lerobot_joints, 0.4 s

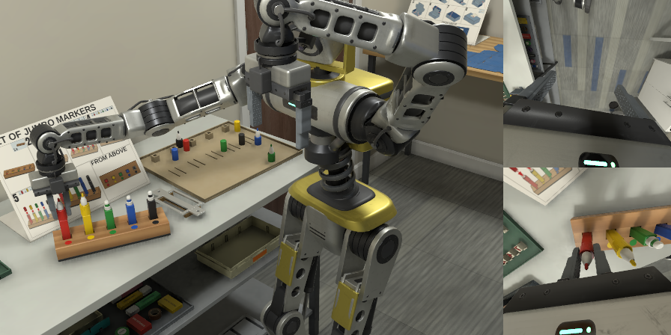R joints 67 31 -39 40 -132 97 98, 583 -393 122, 0 0 -100, -98 18 0, 24. L joints -23 142 51 81 136 -108 33, 389 259 517, 0 0 -100, 0 100 0, 110. Torso joints 467. Base. Camera 971 969 935, -52 -71 -47, -79 61 -4
{"right_j1.pos": 66.5, "right_j2.pos": 31.2, "right_j3.pos": -39.0, "right_j4.pos": 40.4, "right_j5.pos": -132.0, "right_j6.pos": 96.5, "right_j7.pos": 97.6, "right_grip.pos": 22, "left_j1.pos": -22.5, "left_j2.pos": 142.1, "left_j3.pos": 51.2, "left_j4.pos": 81.1, "left_j5.pos": 136.5, "left_j6.pos": -108.2, "left_j7.pos": 32.7, "left_grip.pos": 100, "t1.pos": 466.6, "forward.pos": 0.0, "left.pos": 0.0, "turn_left.pos": 0.0}

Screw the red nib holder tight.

{"right_j1.pos": 64.8, "right_j2.pos": 29.2, "right_j3.pos": -31.4, "right_j4.pos": 40.5, "right_j5.pos": -138.7, "right_j6.pos": 98.5, "right_j7.pos": 142.2, "right_grip.pos": 0, "left_j1.pos": -22.5, "left_j2.pos": 142.1, "left_j3.pos": 51.2, "left_j4.pos": 81.1, "left_j5.pos": 136.5, "left_j6.pos": -108.2, "left_j7.pos": 32.7, "left_grip.pos": 100, "t1.pos": 466.6, "forward.pos": 0.0, "left.pos": 0.0, "turn_left.pos": 0.0}
